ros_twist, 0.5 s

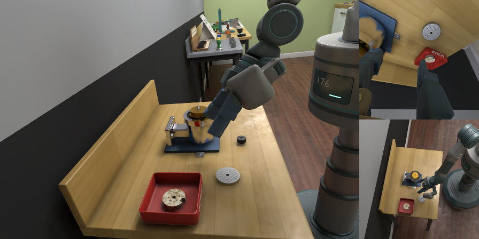R 633 146 124, 59 -2 -81, 18 98 10, 76. Base. Camera 797 567 389, -18 -88 -45, -96 26 -14

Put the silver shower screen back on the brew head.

twist: {linear: {x: -0.020, y: 0.106, z: -0.133}, angular: {x: 0.03, y: -0.11, z: 0.78}}
gripper: {position: 0.076}
cmd_vel: {linear: {x: 0.000, y: 0.000}, angular: {z: 0.000}}
